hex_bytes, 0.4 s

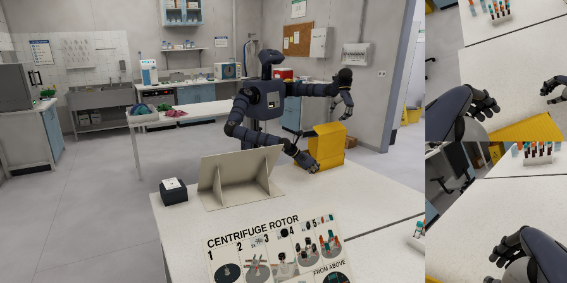R 531 636 1323, 59 63 50, 50 20 -84, 21, tips 15 29 125, 21 65 126, 4 64 126, -12 65 122, -27 67 109. L 669 384 1426, -43 88 20, -46 -41 79, 52, tips 15 -13 124, 21 -80 125, 4 -80 125, -13 -81 121, -27 -83 109. Base. Camera 726, -2 34 94, 100 5 0

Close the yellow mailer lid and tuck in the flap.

7FB7FD801800800800C91800800800800800800800800800800800800800800800800800800800800800765800800800800800800800800800800800800800800800806800801
